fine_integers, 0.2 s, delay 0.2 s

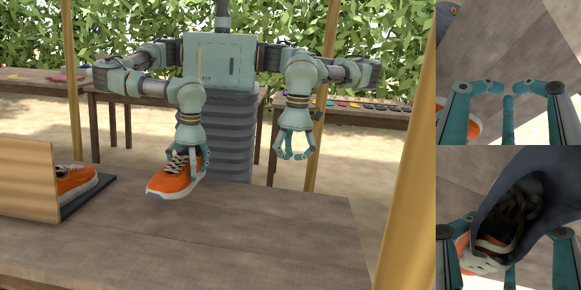R 461 -28 113, 0 1 -100, 20 98 1, 90, tips 0 -63 146, 36 27 146, -42 30 147. L 501 267 193, 1 0 -100, 35 94 0, 17, tips 0 16 132, 14 -8 132, -14 -8 132. Base. Camera 1448 172 535, -94 -11 -32, -13 99 5
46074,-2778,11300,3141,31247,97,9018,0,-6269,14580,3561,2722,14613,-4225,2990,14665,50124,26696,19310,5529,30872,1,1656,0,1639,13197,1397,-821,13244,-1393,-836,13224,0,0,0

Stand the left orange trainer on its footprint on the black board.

45741,-4157,12437,4384,31100,-89,7520,0,-4270,14666,1958,1118,14121,-2713,1567,14396,50151,26814,19257,5523,30873,-22,1654,0,1591,13209,1370,-793,13266,-1374,-809,13232,-2,2,-2
